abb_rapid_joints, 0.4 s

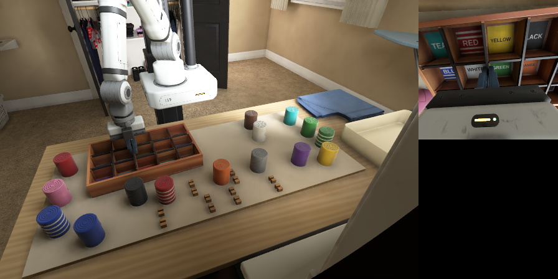R joints 31 35 121 -1 24 -32, 438 -232 61, -1 0 -100, -2 100 0, 3. Torso joints 483. Base. Camera 1115 -190 559, -76 27 -59, 36 93 -2
MoveAbsJ [31.4,35.2,121.0,-0.7,24.1,-31.8], vmax, fine, tool0;
g_MoveTo 3.3;
Set_torso [482.7];
Set_base [0.0,0.0,0.0];

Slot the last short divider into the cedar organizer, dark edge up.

MoveAbsJ [31.4,36.6,120.9,-0.7,22.9,-31.8], vmax, fine, tool0;
g_MoveTo 0.5;
